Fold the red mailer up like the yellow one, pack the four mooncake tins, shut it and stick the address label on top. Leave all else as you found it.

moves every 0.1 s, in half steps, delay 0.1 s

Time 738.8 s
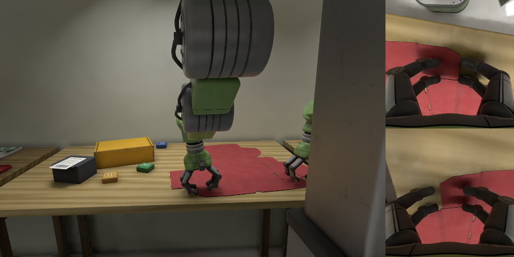C513 R598602451486599497402486485048t518467632i518531631m482531631r482469631e606516379 L506602437514599502402514485018t518519633i518486623m482486624r482514624e505519362

Rt500504502i500492498m500492498r500508498 Lt500517498i500479510
Rt500502502i500493498m500493498 Lt500520501m500478510
R497506497t500501500i500502501m500502501r500498501 Lt500514501
Rt500500499 Lt500509502r500506502
Rr500494502 Lt500505504i500499500m500499500r500504501
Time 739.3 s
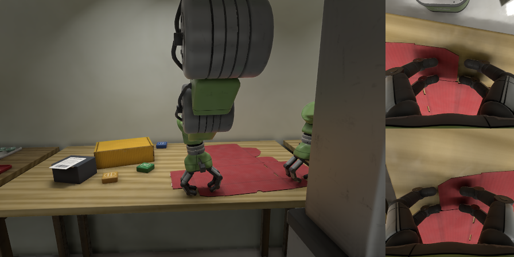C513 R598603451487599498402487485040t518470631i518526630m482527630r482474630e606517379 L506603437514599502402514485048t518534629i518470630m482470631r482527629e505519362

Rt500499500 Lt500498505i500504499m500504499r500499500
Rr500497501 Lt500494504i500508498m500508498r500495499
Rr500497501 Lt500494502r500493498
Rt500500501 L503508497501500497500t500497500i500496501m500496501r500503501
hold
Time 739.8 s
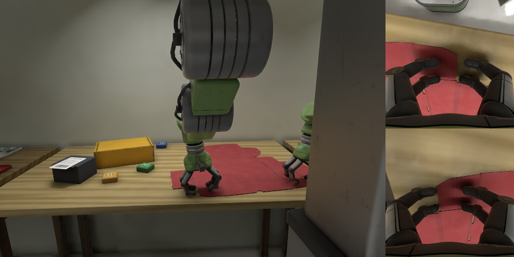C513 R598603451487599498402487485045t518469630i518530631m482530631r482470630e606517379 L505603437513599502402513485038t518530631i518477629m482477629r482524629e505519362

L502506495
L503504497
R495502498r500497502 L510504498i500499500m500499500r500503501
R491502499 L519502499
R488502498t500500501 L520502501r500502501
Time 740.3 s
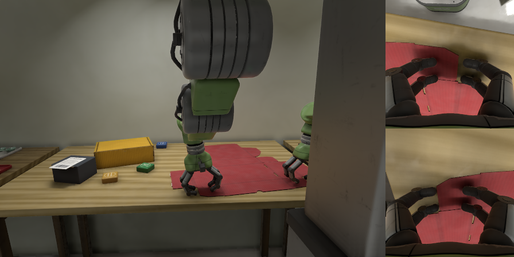C513 R597603451487599498402487485045t518469630i518530631m482530631r482469630e605517379 L507603437514599502402514486045t518530630i518469631m482469631r482530630e506519362

R488502496 L515502500
Lt500500501
R492502497t500501501i500499500m500499500 L506502498501498497500t500499501i500501500m500501500
R495496498499500507500t500504500i500495499m500495499r500505499 L506494498501498493500t500496500i500505499m500505499r500494499
R497486497499500513500t500506499i500494498m500494498r500507498 L504486499501500487500t500495499i500506498m500506498r500493498
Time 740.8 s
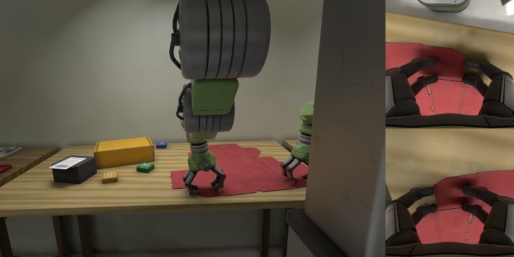C513 R596602451487599498402486485048t518466632i518530631m482530631r482466632e605516379 L509602437514599502402514485048t518533631i518470631m482470631r482533631e506519362

R497478497496500523500 L502478499504500477500
R497472497495500530500t500506498 L504470499505500470500
R494468496495500536500r500507498 L506468498506500465500r500493498
R491468495496500538500t500505498i500501500m500501500r500505498 L508468499507500463500
R488470496495500536500t500504499i500502501m500502501r500504499 L511468500505500464500t500496499i500499501m500499501r500495499
